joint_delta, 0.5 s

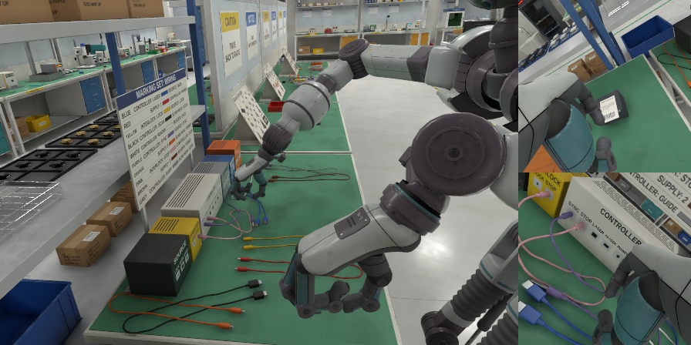R joints 112 57 -124 103 47 -33 60, 723 -305 47, -1 -1 -100, 97 23 -1, 10, tips 24 37 133, 26 80 135, 8 54 93. L joints 119 106 -94 136 67 -68 44, 466 493 309, 1 0 -100, -98 -18 -1, 10, tips 24 -37 133, 26 -80 135, 9 -54 93. Torso joints 511. Base. Camera 495 863 675, 14 -90 -40, -99 -14 -5

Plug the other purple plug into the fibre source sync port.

R475497504479490532490501t500500500i500500500m500500500 L500499500500499499501499t500500500i500500500m500500500
